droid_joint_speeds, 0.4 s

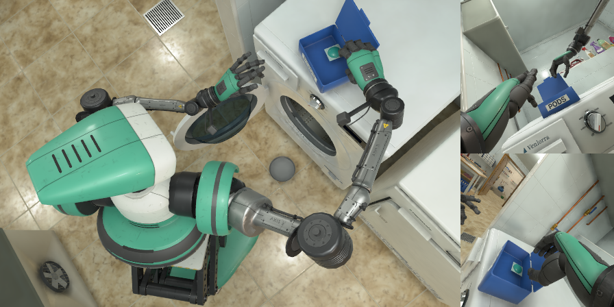R joints 54 129 -45 99 13 43 93, 509 -499 990, 53 21 -82, 73 38 56, 35, tips 15 22 124, 21 72 125, 4 72 125, -12 73 122, -27 75 109. L joints 86 15 -88 106 -56 -30 119, 483 -261 890, 40 -85 -34, -18 29 -94, 0, tips 55 -104 74, 27 -144 97, 4 -60 126, -13 -111 121, -40 -123 85. Torso joints 89. Camera 42 -378 1904, 20 17 -97, 13 -98 -15

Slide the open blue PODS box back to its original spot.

[-0.39, 0.22, 0.14, 0.07, -0.23, 0.09, 0.16, 0.63, 0.000, 0.000, 0.000, 0.000, 0.000, 0.000, 0.000, 0.000, 0.000, 0.000, 0.000, 0.000, 0.000, 0.000, 0.000, 0.01, 0.06, 0.00, 0.07, 0.01, 0.00, -0.01, 1.00, 0.000, 0.000, 0.000, 0.000, 0.000, 0.000, 0.000, 0.000, 0.000, 0.000, 0.000, 0.000, 0.000, 0.000, 0.000, 0.000]
